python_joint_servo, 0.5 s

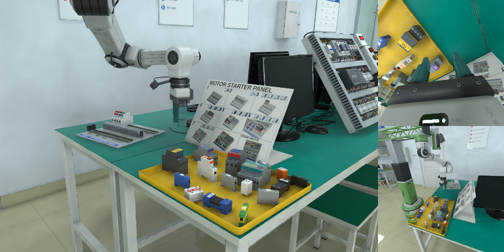R joints -56 64 109 129 -58 -93 -52, 589 -75 153, 0 0 -100, 41 91 0, 57. Torso joints 506. Base. Camera -68 -880 418, 63 73 -26, 75 -66 0
arm.servo_j([-0.984, 1.109, 1.905, 2.247, -1.007, -1.623, -0.906])
arm.gripper.move(0.057)
torso.move(0.506)
base.move(0.000, 0.000, 0.000)

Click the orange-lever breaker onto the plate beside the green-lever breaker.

arm.servo_j([-0.579, 0.872, 1.763, 2.085, -0.873, -1.761, -1.330])
